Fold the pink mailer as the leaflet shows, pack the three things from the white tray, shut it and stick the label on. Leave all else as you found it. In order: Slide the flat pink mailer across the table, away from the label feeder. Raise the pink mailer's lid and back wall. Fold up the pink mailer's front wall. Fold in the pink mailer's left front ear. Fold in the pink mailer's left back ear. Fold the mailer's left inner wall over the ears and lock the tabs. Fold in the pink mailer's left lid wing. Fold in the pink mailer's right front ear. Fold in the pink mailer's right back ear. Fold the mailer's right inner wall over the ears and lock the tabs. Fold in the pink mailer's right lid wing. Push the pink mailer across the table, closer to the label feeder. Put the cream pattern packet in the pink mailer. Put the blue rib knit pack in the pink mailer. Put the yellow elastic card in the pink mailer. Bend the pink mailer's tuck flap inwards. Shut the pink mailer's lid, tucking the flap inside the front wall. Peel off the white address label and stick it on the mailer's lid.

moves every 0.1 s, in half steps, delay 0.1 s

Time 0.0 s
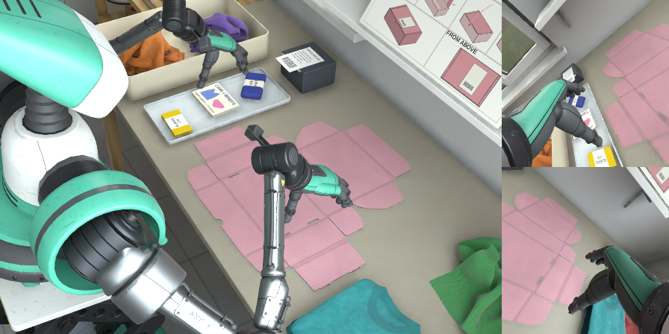C544 R532732459501600501586499551096t515488623i521606624m504606625r487607622l472604602e502724371 L485724555500600500414500449096t515512623i521394624m504394625r488393622l472396602e393722554

hold
B495501500
B483503499
B466505497
B453507496
B446509496
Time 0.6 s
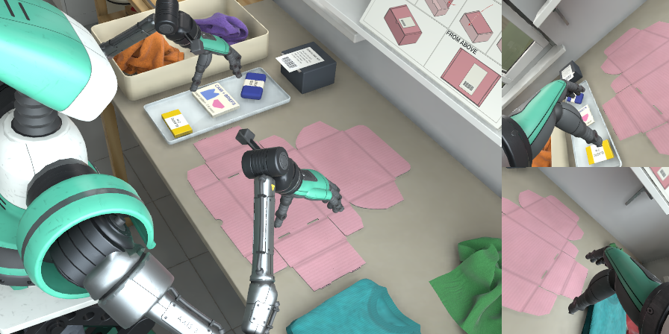C544 R525732456500600500586500551096t515488623i521606624m504606625r487607622l472604602e496724368 L478725552500600500414500449096t515512623i521394624m504394625r488393622l472396602e388722551

B446509496
L501502502 B453508496
B467505497
B484502499
hold
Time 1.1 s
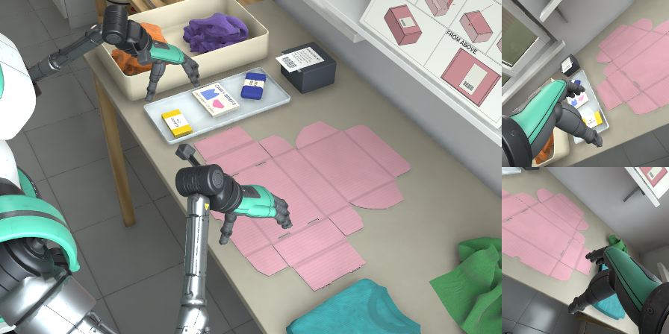C544 R501731445501600501587498550096t515488623i521606624m504606625r487607622l472604602e471724358 L455723542501600501413501450096t515512623i521394624m504394625r488393622l472396602e366722542

hold
hold
hold
hold
hold
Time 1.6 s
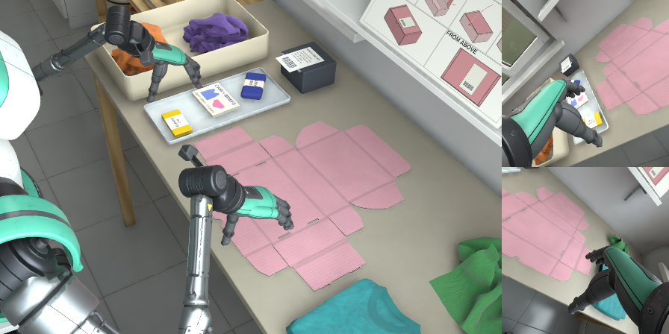C544 R502732445500600501587499550096t515488623i521606624m504606625r487607622l472604602e471724357 L457724542500600500413500450096t515512623i521394624m504394625r488393622l472396602e365722542

hold
hold
hold
hold
Ri500501500
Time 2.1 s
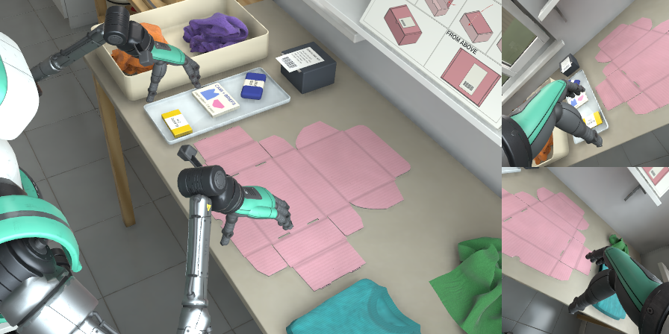C544 R502732445501600501587499550096t515488623i521606624m504606625r487607622l472604602e471724357 L457724542500600500413500450096t515512623i521394624m504394625r488393622l472396602e365722542

Rt500495498i500507497m500503498r500501499
Rt500487494i500513494m500511494r500507496l500503498
Rt500480488i500523485m500515490r500514492l499509493
Rt501481486i500521484m500520485r500516489l498517486
Rt498488490i500512490r500516488l498518483
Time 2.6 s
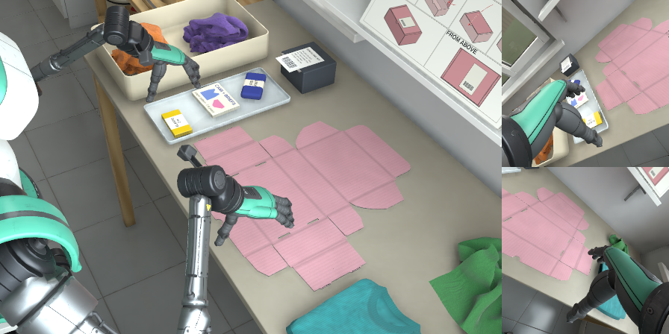C544 R502732445501600501587499550096t515473616i521622616m504618618r487616616l472608600e471724357 L456724542500600500413500450096t515512623i521394624m504394625r488393622l472396602e365722542

Rt500495494i500505494m500509492
Rt500498497r500508494
Rl499504496
Rm500501500r500502498 Lt502499500i500499499
Lt527482502i501494497m500494499r500498500
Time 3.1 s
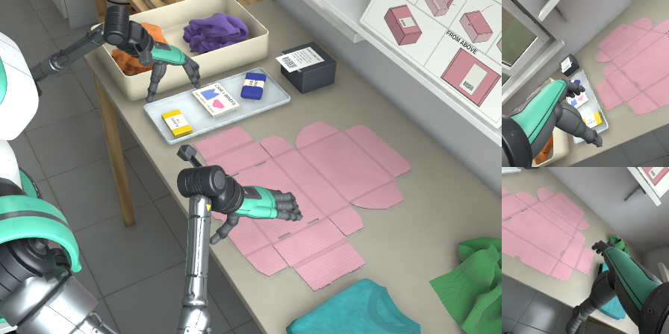C544 R502732445501600501587499550096t515464607i521630607m504630608r487630605l470623586e471724357 L456724542500600500413500450096t515512623i521394624m504394625r488393622l472396602e365722542

Lt554452492i503477488m500480496r499489496l498497498
Lt558424473i504470481m500466487r497475488l495493495
Lt527410455i504472479m500466484r496471483l491486488
Lt491425457m500477485l490485486
Lm500488490r498489491l492487488
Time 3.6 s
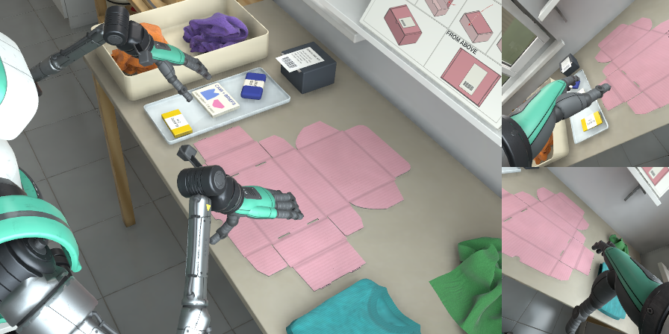C544 R502732445501600501587499550096t516464606i521630607m504631608r487631604l469625583e471724357 L456724542500600500413500450052t578428593i525363604m504357612r484366608l466388597e365722542

Lt482480488i501495495m500492492r499493493l496494493
Lt491494497r499494493l498497496
R508500503504502503500t500504504i500495504m500495504r500496504l501497504 L507510488501504497500t496498500l499499498
R527500511510510513500t500510509i500489509m500490509r500490509l502492509 L525532459502510495500i500499498l499497497
R544500519517518523500t500511509i500488510m500488510r500488510l502491510 L541554432502518490500t499500500i500499498
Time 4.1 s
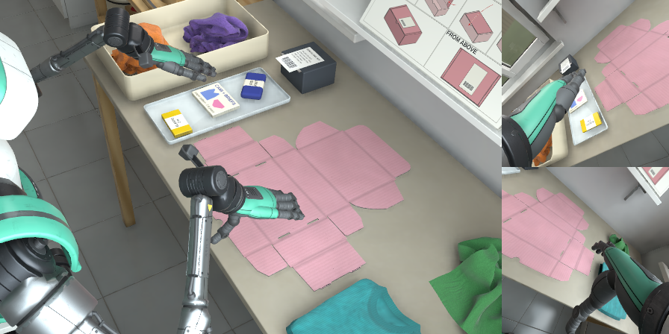C544 R502732445500600501587499549096t515464607i521629607m504630609r487630605l469625584e471724357 L457724541501600501413501451029t556396574i526356597m504347602r483356598l460379588e365723542

R552500522522520527500t500510507i500488509m500488509r500487509l502490510 L548564422504522489500
R550500523523520527500t500507504i500487508m500487508r500487508l501490509 L548564422503522488500i500499498l500499499
R548500522523522525500i500487507m500487507r500487507l500489509 L548564422503520488500l500499498
R548500522523522525500t500503502i500488506m500488505r500488505l500490507 L546566423501520488500
R547500520523520525500t500503502i500489504m500488502r500489502l500490506 L547568425501520488500
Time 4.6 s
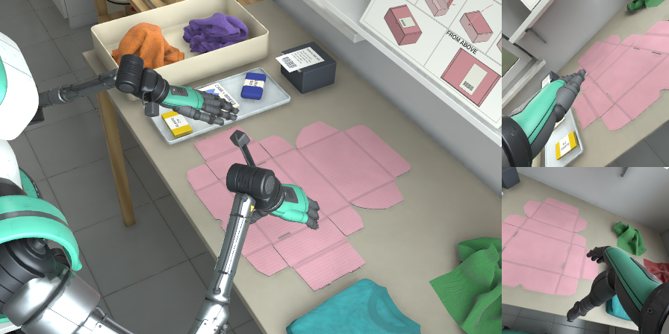C544 R515732452478595523593514534096t515479618i521608623m504609624r487609620l472607600e472727365 L470742521511599503406511469028t555396574i526359600m504347602r483355597l460377585e367732535

R547502520523520525500t500506503i500491502m500489501r500489501l501490505 L546570428503520488500l500499499
R547502520521520526500t500508504i500491501m500488500r500487500l501491504 L544570429504520489500
R545502521520520524500t500510504i500489500m500488500r500487500l500497502 L539570433502518490500l500499499
R544502519522522523500t500511503i500489500m500488500r500488500l500499501 L535568444502516490500l500499498
R544506519523522525500t500510502i500490500m500495500r500495500l500495502 L529566453501514493500
